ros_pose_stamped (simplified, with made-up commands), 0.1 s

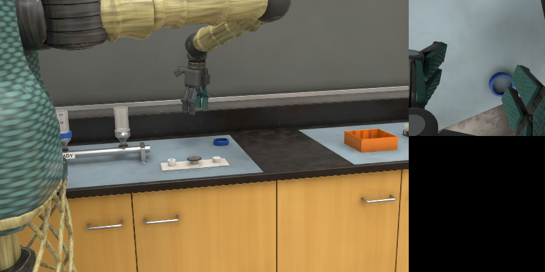R 809 -474 1059, 12 7 -99, 83 -55 6, 78. Base. Camera -891 -430 1357, 97 -4 -23, -5 -100 -4
pose: {position: {x: 0.8092, y: -0.4736, z: 1.0585}, orientation: {x: -0.877, y: -0.474, z: -0.071, w: 0.004}}
gripper: {position: 0.0783}
base: {forward: 0.0000, left: 0.0000, turn_left: 0.000}

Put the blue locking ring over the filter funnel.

pose: {position: {x: 0.8279, y: -0.5103, z: 1.0338}, orientation: {x: -0.841, y: -0.540, z: -0.046, w: -0.003}}
base: {forward: 0.0001, left: 0.0000, turn_left: 0.000}
